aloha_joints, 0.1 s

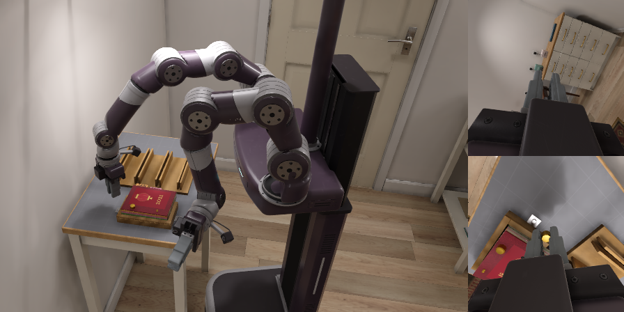R joints -14 53 24 64 0 39 -19, 537 -69 70, 1 0 -100, 55 -83 0, 15. L joints -11 21 68 104 72 -90 -70, 353 349 209, 48 88 -7, 8 -12 -99, 14. Torso joints 758. Base. Camera 355 991 1018, -15 -78 -61, -99 15 5
[-0.192, 0.368, 1.185, 1.819, 1.258, -1.572, -1.221, 0.15, -0.247, 0.922, 0.415, 1.111, -0.002, 0.687, -0.337, 0.16, 0.758, 0.000, 0.000, 0.000]

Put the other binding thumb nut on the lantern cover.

[-0.192, 0.367, 1.185, 1.820, 1.257, -1.571, -1.221, 0.15, -0.284, 0.828, 0.448, 1.199, -0.002, 0.669, -0.475, 0.00, 0.758, 0.000, 0.000, 0.000]
